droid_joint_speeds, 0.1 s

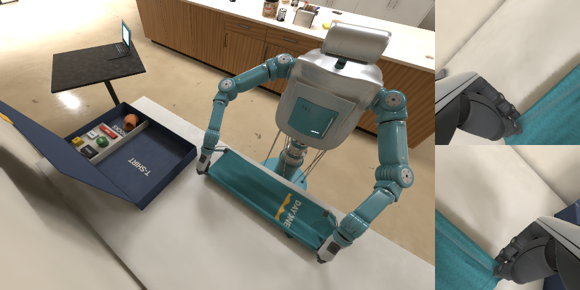R joints 72 42 -85 66 62 -47 34, 606 -322 52, -14 1 -99, 99 -2 -14, 0, tips 16 39 125, 23 51 126, 4 51 126. L joints 59 33 -54 60 48 -58 20, 623 302 53, -14 0 -99, -99 2 14, 0, tips 15 -36 126, 23 -51 126, 4 -51 126. Torso joints 345. Base. Camera 1019 53 980, -51 -37 -78, -60 80 1

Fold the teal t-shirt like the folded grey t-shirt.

[-0.05, -0.33, -0.10, -0.68, 0.25, 0.37, -0.33, 1.00, 0.000, 0.000, 0.000, 0.000, 0.000, 0.000, 0.000, 0.000, 0.000, 0.12, -0.37, -0.01, -0.79, 0.06, 0.38, -0.34, 1.00, 0.000, 0.000, 0.000, 0.000, 0.000, 0.000, 0.000, 0.000, 0.000, 0.008, 0.000, 0.000, 0.00]
